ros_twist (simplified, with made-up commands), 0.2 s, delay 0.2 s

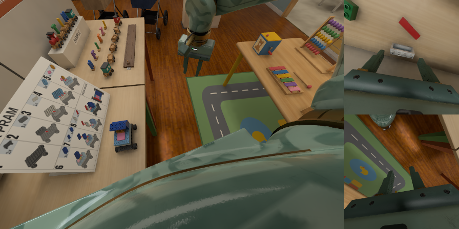R 440 -240 230, 0 0 -100, 66 75 0, 39. L 504 567 61, 2 14 -99, -98 17 1, 84. Base. Camera 119 -24 556, 44 -18 -88, -38 -93 0

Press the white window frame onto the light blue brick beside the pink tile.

right_twist: {linear: {x: 0.000, y: 0.000, z: 0.000}, angular: {x: 0.00, y: 0.00, z: 0.00}}
right_gripper: {position: 0.039}
left_twist: {linear: {x: 0.002, y: -0.002, z: -0.056}, angular: {x: 0.00, y: 0.00, z: 0.00}}
left_gripper: {position: 0.084}
cmd_vel: {linear: {x: 0.000, y: 0.000}, angular: {z: 0.00}}
